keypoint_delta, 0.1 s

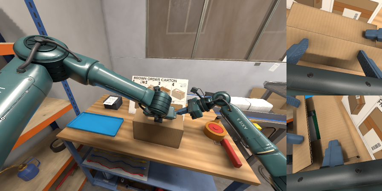R 184 348 411, -74 60 29, 35 -1 94, 0. L 80 325 366, 15 77 62, 97 -1 -22, 110. Base. Head 8 30. Camera 508, 0 50 87, 100 0 0

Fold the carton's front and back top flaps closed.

R499509503503503497503504497 L502515510503498503493496502 B500500500 E499500
